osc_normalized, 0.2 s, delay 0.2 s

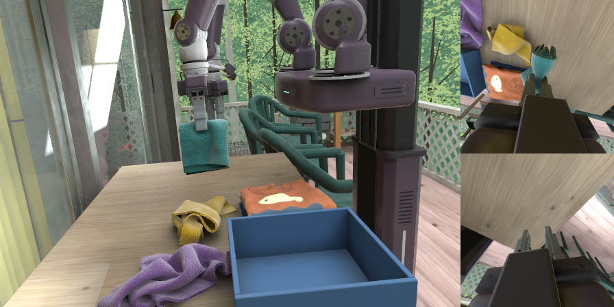R 330 -246 182, -1 0 -100, 71 -71 -1, 32. L 376 87 217, -2 9 -100, 0 -100 -9, 12. Base. Camera 358 971 373, -5 -96 -26, -99 8 -8

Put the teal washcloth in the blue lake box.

[0.000, 0.000, 0.000, 0.000, 0.000, 0.000, 0.31, -0.064, 0.178, 0.025, -0.008, -0.002, -0.002, 0.85, 0.000, 0.000, 0.000]
